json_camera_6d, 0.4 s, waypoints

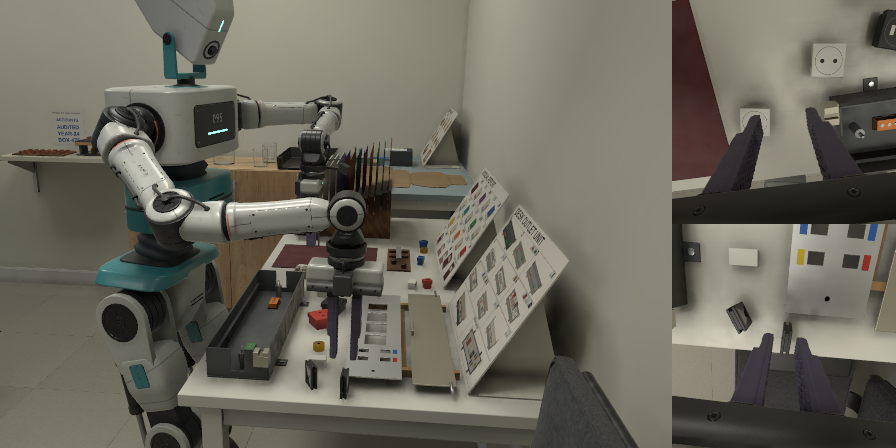R 14 227 1057, -2 96 27, 99 6 -15, 25. L -62 40 1578, -1 97 25, -10 25 -96, 50. Base. Camera 579, 1 -97 -26
{"right": {"position": [0.014, 0.227, 1.057], "rotation": [0.158, -0.263, 0.952, 0.987, 0.063, -0.146], "gripper": 0.025}, "left": {"position": [-0.062, 0.040, 1.578], "rotation": [0.995, 0.037, -0.094, -0.100, 0.252, -0.962], "gripper": 0.050}, "base": [0.000, 0.000, 0.000]}

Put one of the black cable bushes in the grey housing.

{"right": {"position": [0.018, 0.235, 1.057], "rotation": [0.180, -0.258, 0.949, 0.984, 0.056, -0.171], "gripper": 0.025}, "left": {"position": [0.014, -0.016, 1.713], "rotation": [0.995, 0.036, -0.094, -0.100, 0.260, -0.960], "gripper": 0.050}, "base": [0.000, 0.000, 0.000]}
